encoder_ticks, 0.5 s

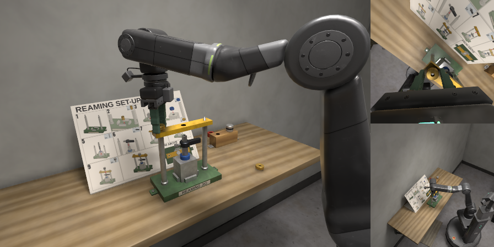R joints -79 28 49 0 102 -11, 223 502 223, 0 0 -100, 100 1 0, 39. Torso joints 257. Base. Camera -289 275 435, 90 26 -35, 26 -96 -4
1149,2371,2609,2049,3213,1918,39,257,0,0,2048

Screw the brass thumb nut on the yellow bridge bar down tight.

1149,2370,2610,2050,3212,1193,39,257,0,0,2048
